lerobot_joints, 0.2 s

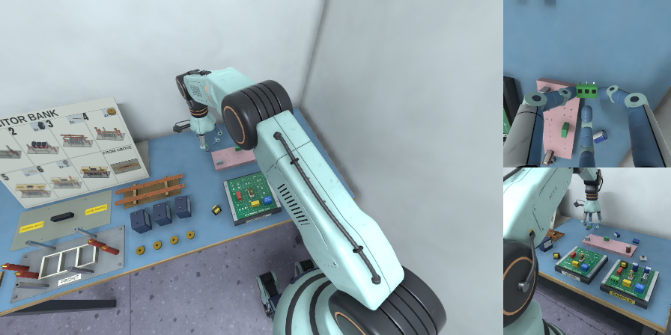R joints -18 56 53 -1 68 38, 587 210 852, -10 -1 -99, 94 -33 -10, 30, tips 0 -25 146, 20 13 145, -18 10 144. Torso joints 255. Base. Camera 41 191 1489, 52 -15 -84, -28 -96 0
{"j1.pos": -18.4, "j2.pos": 55.8, "j3.pos": 53.2, "j4.pos": -1.3, "j5.pos": 68.4, "j6.pos": 38.3, "grip.pos": 21, "thumb_x.pos": 0.0, "thumb_y.pos": -25.1, "thumb_z.pos": 145.6, "index_x.pos": 20.0, "index_y.pos": 12.6, "index_z.pos": 145.2, "middle_x.pos": -17.9, "middle_y.pos": 10.1, "middle_z.pos": 144.3, "t1.pos": 255.0, "forward.pos": 0.0, "left.pos": 0.0, "turn_left.pos": 0.0}

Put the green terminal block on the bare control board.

{"j1.pos": -15.8, "j2.pos": 55.4, "j3.pos": 51.0, "j4.pos": 1.1, "j5.pos": 80.1, "j6.pos": 57.4, "grip.pos": 11, "thumb_x.pos": 0.0, "thumb_y.pos": -22.5, "thumb_z.pos": 144.7, "index_x.pos": 18.0, "index_y.pos": 10.1, "index_z.pos": 144.2, "middle_x.pos": -17.8, "middle_y.pos": 10.0, "middle_z.pos": 144.4, "t1.pos": 255.0, "forward.pos": 0.0, "left.pos": 0.0, "turn_left.pos": 0.0}
